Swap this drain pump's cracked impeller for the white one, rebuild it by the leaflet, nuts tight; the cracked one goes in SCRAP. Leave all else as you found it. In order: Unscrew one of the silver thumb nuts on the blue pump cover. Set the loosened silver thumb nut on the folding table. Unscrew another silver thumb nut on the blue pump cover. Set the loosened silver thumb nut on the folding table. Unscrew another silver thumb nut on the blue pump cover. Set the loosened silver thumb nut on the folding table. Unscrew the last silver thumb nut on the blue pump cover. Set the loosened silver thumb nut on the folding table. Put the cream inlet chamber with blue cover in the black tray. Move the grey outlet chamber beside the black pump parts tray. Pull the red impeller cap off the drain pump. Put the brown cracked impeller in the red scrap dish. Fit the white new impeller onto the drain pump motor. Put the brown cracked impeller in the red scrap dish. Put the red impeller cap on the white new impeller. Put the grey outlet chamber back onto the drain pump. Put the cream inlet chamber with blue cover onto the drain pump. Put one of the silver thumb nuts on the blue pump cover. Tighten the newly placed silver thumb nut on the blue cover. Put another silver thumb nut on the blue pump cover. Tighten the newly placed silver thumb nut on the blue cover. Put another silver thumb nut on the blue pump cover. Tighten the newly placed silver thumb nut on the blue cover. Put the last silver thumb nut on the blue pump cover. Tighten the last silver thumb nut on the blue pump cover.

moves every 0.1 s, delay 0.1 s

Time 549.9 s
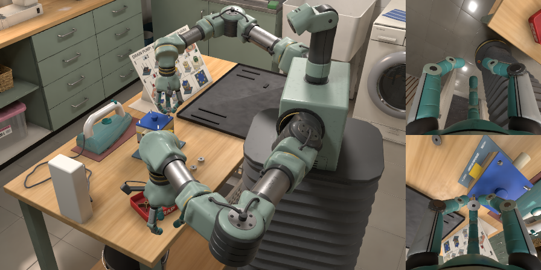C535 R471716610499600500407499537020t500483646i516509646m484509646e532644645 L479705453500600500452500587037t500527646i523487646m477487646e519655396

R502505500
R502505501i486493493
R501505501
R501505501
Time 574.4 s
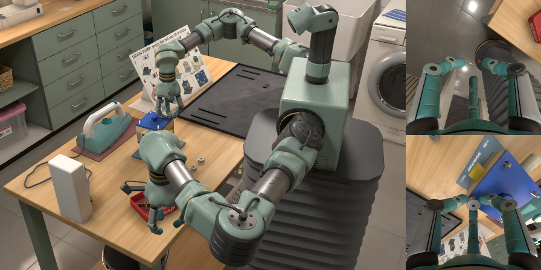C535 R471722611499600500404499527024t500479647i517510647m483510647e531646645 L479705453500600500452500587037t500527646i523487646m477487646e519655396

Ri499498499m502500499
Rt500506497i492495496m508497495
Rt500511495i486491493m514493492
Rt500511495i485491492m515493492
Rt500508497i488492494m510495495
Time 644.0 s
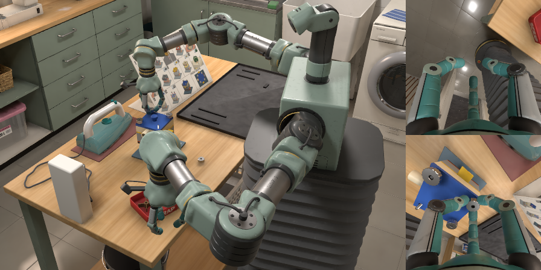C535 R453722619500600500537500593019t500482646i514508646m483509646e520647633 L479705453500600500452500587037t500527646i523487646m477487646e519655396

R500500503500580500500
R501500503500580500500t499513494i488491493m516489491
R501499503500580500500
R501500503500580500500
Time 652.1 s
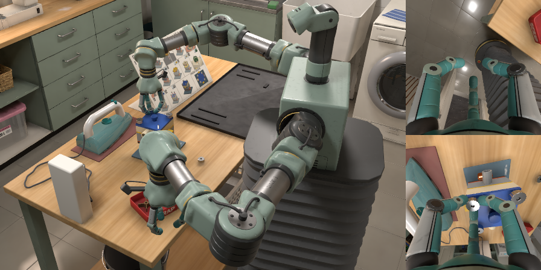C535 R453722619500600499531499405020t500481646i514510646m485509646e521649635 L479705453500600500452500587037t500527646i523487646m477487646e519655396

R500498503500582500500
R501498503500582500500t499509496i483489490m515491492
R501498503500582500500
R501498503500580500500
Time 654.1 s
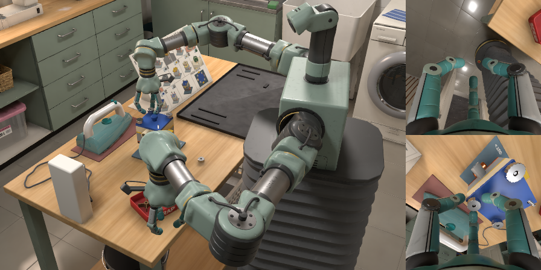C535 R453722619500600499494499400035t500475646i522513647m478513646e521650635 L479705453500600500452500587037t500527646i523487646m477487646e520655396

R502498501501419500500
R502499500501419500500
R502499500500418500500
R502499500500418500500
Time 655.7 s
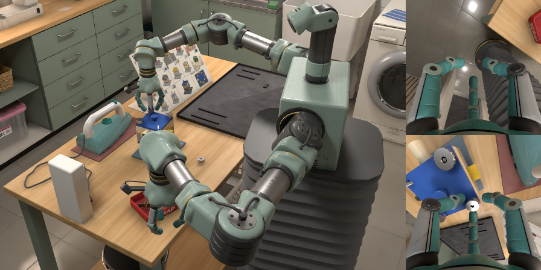C535 R453722620500600500475500597035t500475646i523513647m478513646e521647634 L479705453500600500452500587037t500527646i523487646m477487646e519655396

R502499500500429501500t500504501i495497500m504498501
R502499501500443501500t500504500m504498500
R502499501500463500500t500506500i495497500m505497500
R502499501t500506500i495497500m505497500
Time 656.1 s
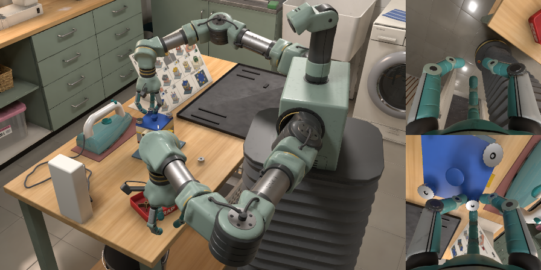C535 R453722619499600499417500556027t500478647i518511647m481511647e521647634 L479705453500600500452500587037t500527646i523487646m477487646e519655396

Rt500500499i495497500m505497500
Rt500499499i499499499
Rt500508497i493495496m507496496
Rt500514495i487492493m512493493
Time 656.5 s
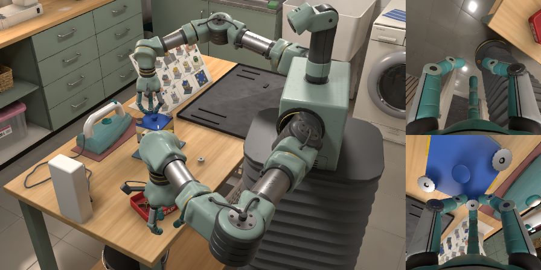C535 R453722620500600500411500546023t500479647i516509647m484509648e521646634 L479705453500600500452500587037t500527646i523487646m477487646e519655396

Rt500517493i482490490m516491490
hold
R502499501500502500500
R501499501500512500500t500514494
R501499501500526500500
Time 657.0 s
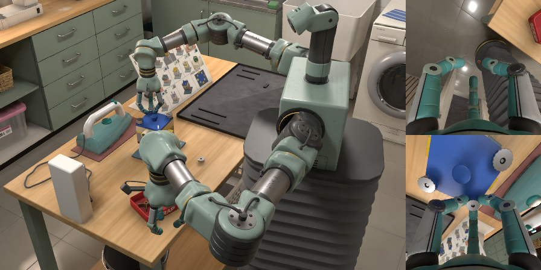C535 R453722619500600499412500547020t500481647i515509647m485509646e521647634 L479705453500600500452500587037t500527646i523487646m477487646e519655396

R501499501500546500500
R502499501500562500500
R501499501500573500500
R501499501500579500500
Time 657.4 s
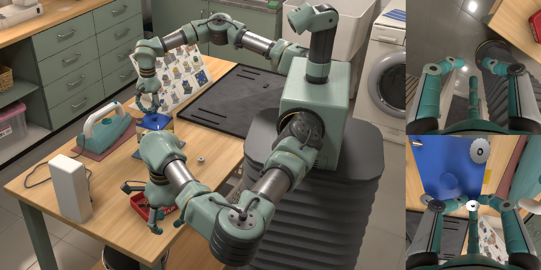C535 R453722620500600499442501582020t500481647i515509647m485509646e521647634 L479705453500600500452500587037t500527646i523487646m477487646e519655396

R501499501500581500500
R501499501500582500500
R501499501500582500500
R501499501500582500500e498500497
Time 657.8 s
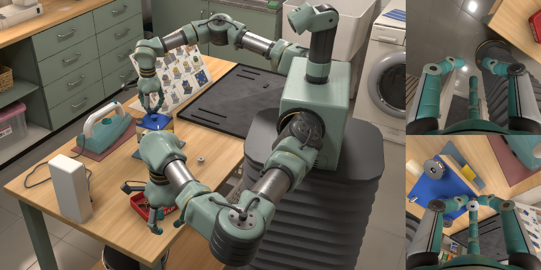C535 R453722620500600499523501597020t500481647i515509647m484509647e521648634 L479705453500600500452500587037t500527646i523487646m477487646e519655396

R501499501500582500500
R501499501500582500500i485489491
R501499501500582500500
R501499501500582500500
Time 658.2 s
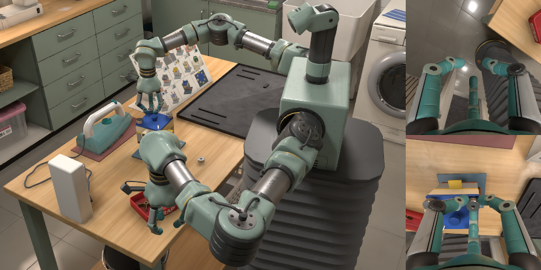C535 R453722619500600499589500545020t500482647i515509647m484509647e521647634 L479705453500600500452500587037t500527646i523487646m477487646e519655396

R501499501500582500500
R501499501500582500500i484489490m517489490
R501499501500582500500
R501499502500582500500
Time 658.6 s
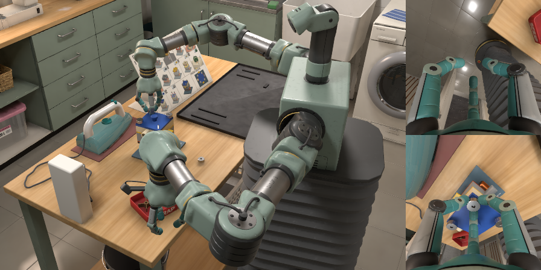C535 R453722619500600500592500462020t500483646i515509647m484510647e521648634 L479705453500600500452500587037t500527646i523487646m477487646e519655396

R501499502500582500500
R501499502500582500500
R501499502500582500500
R501499502500582500500
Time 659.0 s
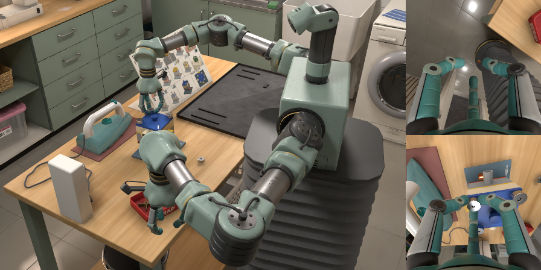C535 R453722619500600500531500405019t500483646i516509647m485510646e521649634 L479705453500600500452500587037t500527646i523487646m477487646e519655396

R501499502499582500500
R501499502499582500500
R501499502500582500500
R501499501500580500500i481491490
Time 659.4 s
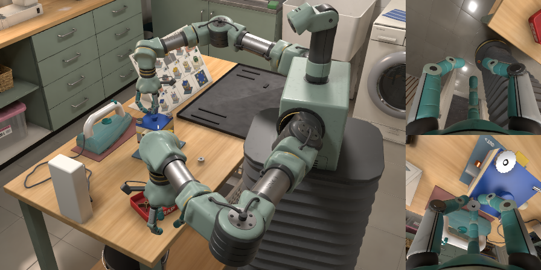C535 R453722619500600499448500415019t500483646i517509647m485510646e521650635 L479705453500600500452500587037t500527646i523487646m477487646e519655396

R501499501500570500500
R501499501500556500500t500510496i485493493m511492494
R501499501500536500500t500504499i495497498m504497498
Rt500499500i501500500m499501500
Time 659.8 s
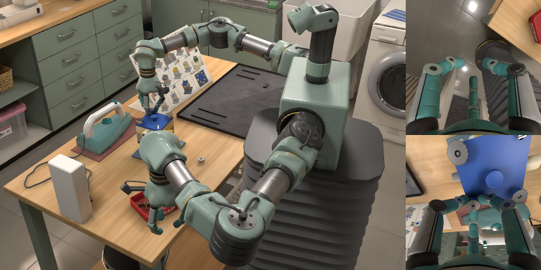C535 R453722619500600500404500470020t500482647i516509647m485509646e521651635 L479705453500600500452500587037t500527646i523487646m477487646e519655396

R502499501500508501500t500498499i502501500m498501500
R502499501500501501500t500498499i502502500m497502500
R502499501500490501500t500497500i503502500m496502500
R502499501500475500500t500497500i503503500m496502500
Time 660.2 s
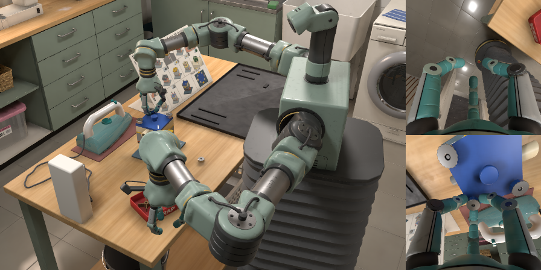C535 R453722620500600500402499481025t500479647i519510647m483511646e521651635 L479705453500600500452500587037t500527646i523487646m477487646e519655396

R502499500500455500500m497501500
R502499500500438500500i502502499
R502499500500427500500i501502499
R502499500500421500500i500501500
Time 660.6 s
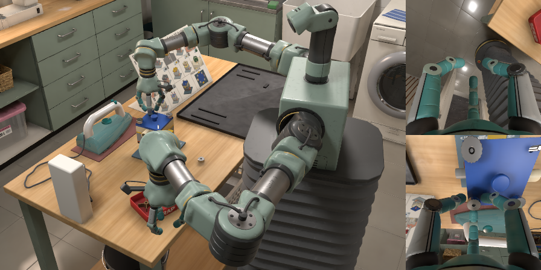C535 R453722620500600500421499439032t500476647i521512646m480512646e521651635 L479705453500600500452500587037t500527646i523487646m477487646e519655396

R502499500500419500500i501500501
R502499500500418501500
R501498501500418501500i500499500
R502499501501418501500
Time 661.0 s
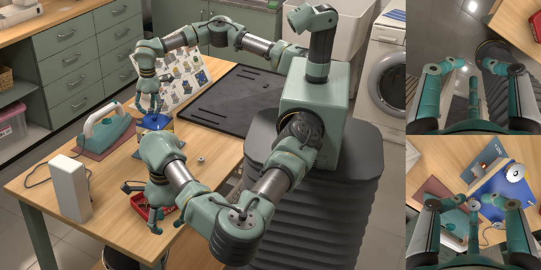C535 R453722619500600499494499400032t500476647i521513647m480512646e521650635 L479705453500600500452500587037t500527646i523487646m477487646e519655396

R502499501501418501500
R502499500501418500500
R502499500500419500500
R501499501500419500500
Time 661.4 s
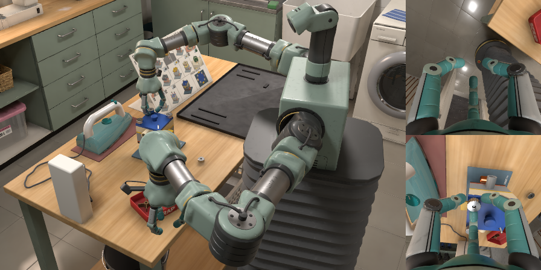C535 R453722619500600500572500431032t500476647i521512646m480512646e521649635 L479705453500600500452500587037t500527646i523487646m477487646e519655396

R502499501500419500500
R502499501500418501500
R502499500500418500500
R502498500500418501500
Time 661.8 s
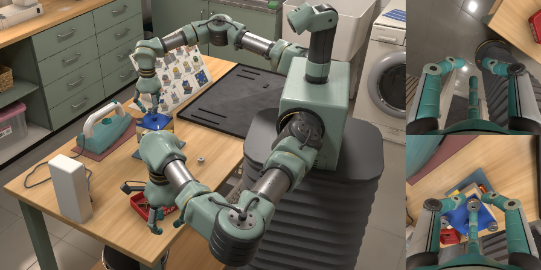C535 R453722620500600500600500509031t500476647i521512646m480512646e521648634 L479705453500600500452500587037t500527646i523487646m477487646e519655396

R502498501500418500500
R502498501500418500500
R502499501500418500500
R501499501500418501500
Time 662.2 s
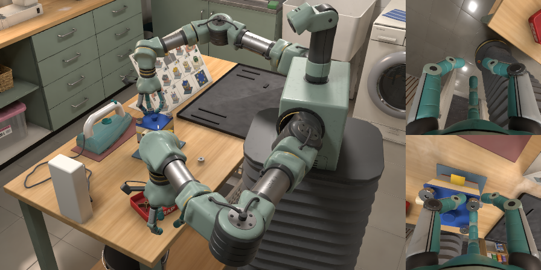C535 R453722620500600500557500582031t500476647i521512646m480512646e521647634 L479705453500600500452500587037t500527646i523487646m477487646e519655396

R501499500500418501500
R502499500500418501500
R502499500500418500500
R502499501500420500500t500504500i497498500m503498500
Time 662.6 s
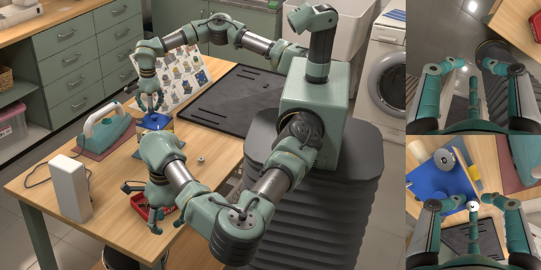C535 R453722619499600500475500597031t500476647i521512646m480512646e521647634 L479705453500600500452500587037t500527646i523487646m477487646e519655396

R502498501500430500500t500505500i496498500m504498500
R502498501500443500500t500505500i496498500m504498500
R502499501500463500500t500500499i496498500m504498500
Rt500500499i496498500m504497500
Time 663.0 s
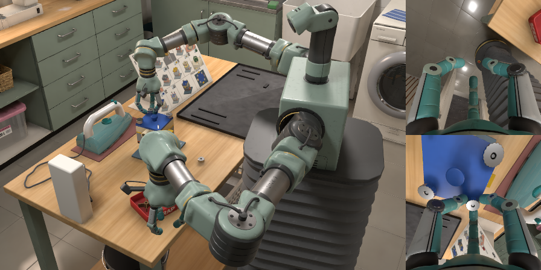C535 R453722619500600500417500556024t500479647i518510647m483510646e521647634 L479705453500600500452500587037t500527646i523487646m477487646e519655396

R501499501i496497500m504497500
Rt500502500i497498499m502499499
Rt500508497i491495495m508496495
Rt500513495i486492492m514493492
Rt500514494i484490491m516492491
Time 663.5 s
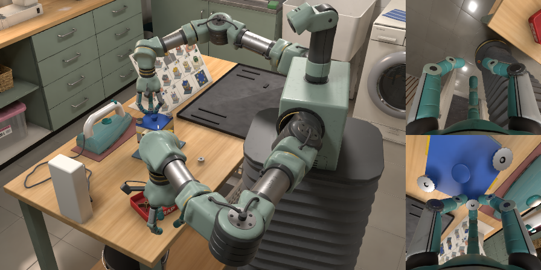C535 R453722620500600500411500546020t500480646i515509647m485508646e521647633 L479705453500600500452500587037t500527646i523487646m477487646e519655396

Rt500513494i485490491
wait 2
R502499500500512501500t500516492i481487487m519490488
R502499500500526501500t500517491i480486486m521489487
R502499500500547500500
R501498500500563500500
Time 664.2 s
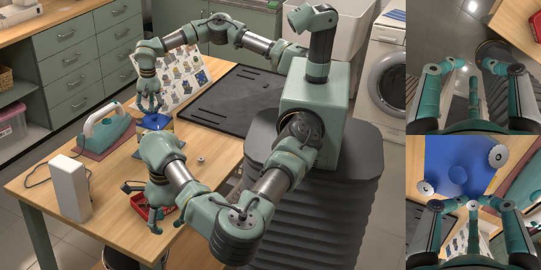C535 R453722620500600500419500558019t500481646i515509646m486508646e521647634 L479705453500600500452500587037t500527646i523487646m477487646e519655396

R501498500500574500500
R501498500500579500500
R501498500500581500500
R500498500500581500500
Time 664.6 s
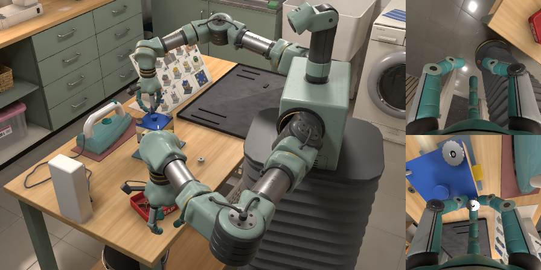C535 R453722620500600500481500598019t500481646i515509646m486508646e521647634 L479705453500600500452500587037t500527646i523487646m477487646e519655396

R500498500500582501500e497501497
R500498501500582501500
R500498501500582501500
R500498501500582500500
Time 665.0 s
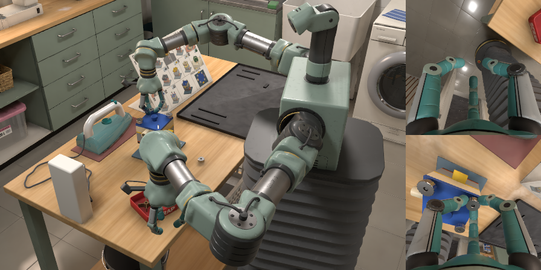C535 R453723619500600500562500578019t500481646i515509646m486509646e521647634 L479705453500600500452500587037t500527646i523487646m477487646e519655396

R499498502500582500500
R499498502500582500500
R500498502500582501500
R500498502500582501500
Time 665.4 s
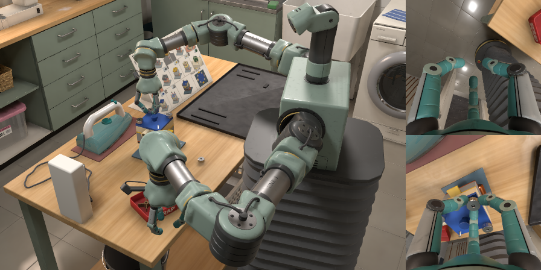C535 R453723619501600499600500504019t500482645i515510646m487509646e521648634 L479705453500600500452500587037t500527646i523487646m477487646e519655396

R500498503500582501500
R500498503500582500500t500515493i479485486m520487487
R501499503500582500500
R501499503500582500500
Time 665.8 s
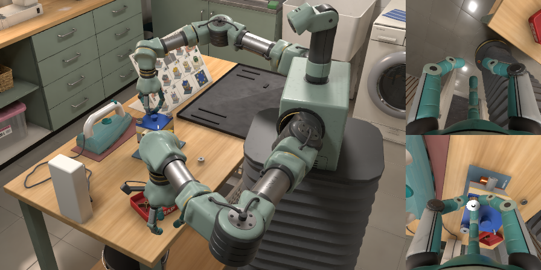C535 R453723619500600499568500427019t500482645i515509646m487509646e521649634 L479705453500600500452500587037t500527646i523487646m477487646e519655396

R501499503500582500500
R501499503500582500500t500516492i478487486m518486487
R502499503500582500500e497501497
R502499503500583500500
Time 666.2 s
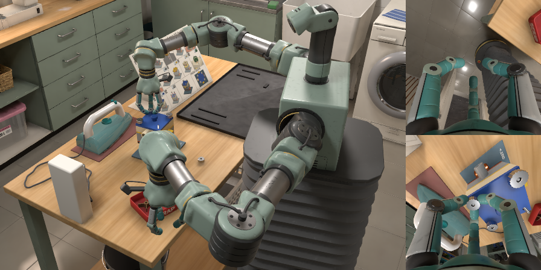C535 R452723619500600500489499401019t500481646i517508646m488509645e521650635 L479705453500600500452500587037t500527646i523487646m477487646e519655396

R503499503500583500500
R503499502500581500500i476490486m515484488
R502498502500570500500i475494487m514480488
R502498502500557500500i474498487m511477488
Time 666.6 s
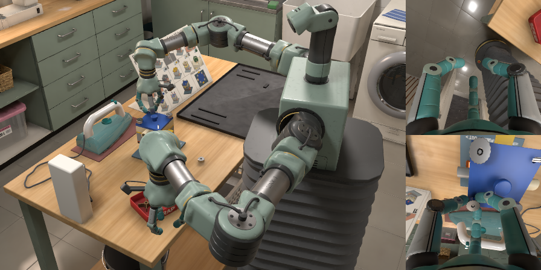C535 R453723619500600500417500444019t500481646i518502645m492514645e521650635 L479705453500600500452500587037t500527646i523487646m477487646e519655396

R502498502500537500500i473499487m510475488
R502499500500495500500i472500487m509474488
hold
Rt501516492i472502487m508472488
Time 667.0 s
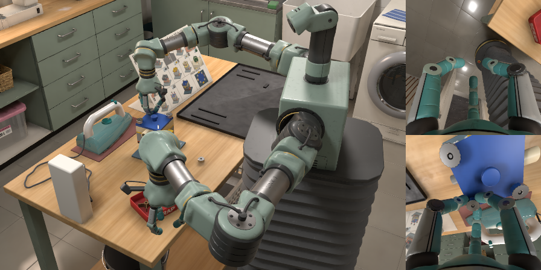C535 R453723619500600500404500471019t500481646i517502645m491514645e521650635 L479705453500600500452500587037t500527646i523487646m477487646e519655396

hold
Rt501517492i474501487m511473486
hold
hold
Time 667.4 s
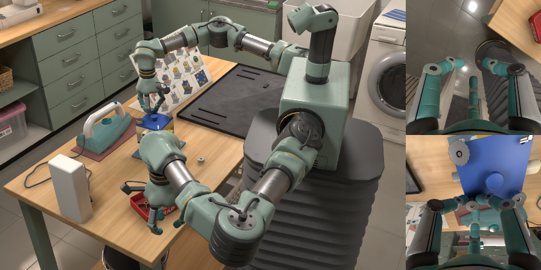C535 R453723619500600500408500460018t500481646i515505645m488512646e521650635 L479705453500600500452500587037t500527646i523487646m477487646e519655396

Rt501514494i480497490m512478489
Rt500505498i492499497m505493497
Rt500499500i501500500m500501500
Rt500498500i502501500m498501500
Rt500497500i502502500m496501500
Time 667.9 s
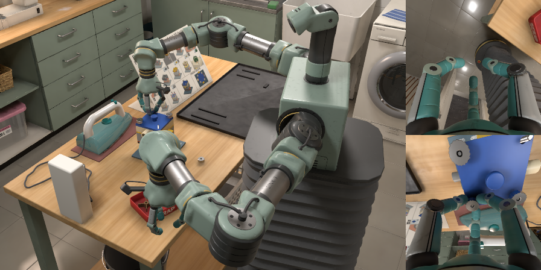C535 R453723619500600500408500460022t500480646i517506646m488514646e521650635 L479705453500600500452500587037t500527646i523487646m477487646e519655396

Rt500496500i502502500m496500500
Rt500498500i502502500m497501500
Ri501502500
Ri501502500
Ri501502500
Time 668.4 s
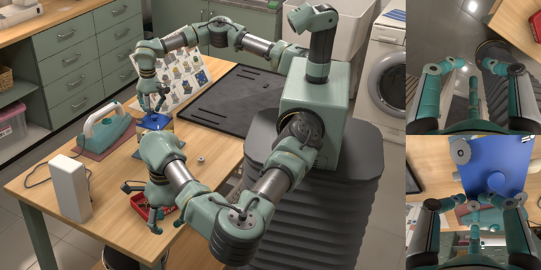C535 R453723619500600500408500461028t500476646i520508645m484515646e521650635 L479705453500600500452500587037t500527646i523487646m477487646e519655396

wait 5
R502499500
hold
hold
R502495501
R502489501t500501500i500500501m500499500
R503480501i501501501m498500500
